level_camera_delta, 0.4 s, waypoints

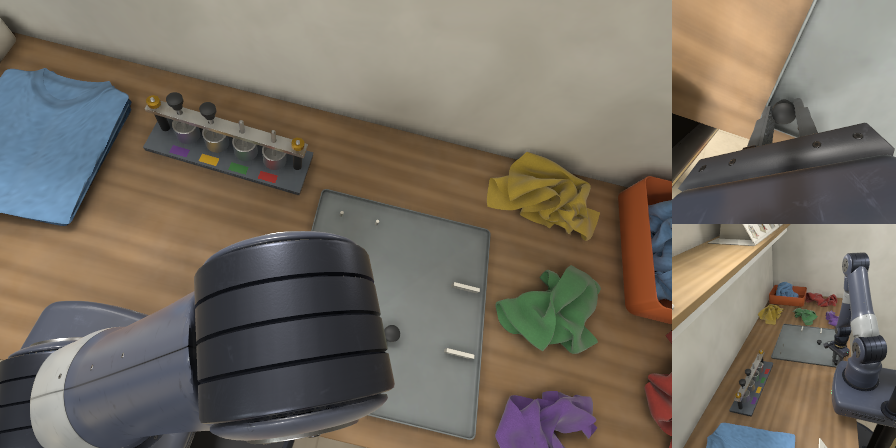R -6 786 28, 0 100 1, 86 0 51, 30. Base. Camera 812, 10 92 38, 99 -11 0

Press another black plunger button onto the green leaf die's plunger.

R499482502500500500490 B500500500
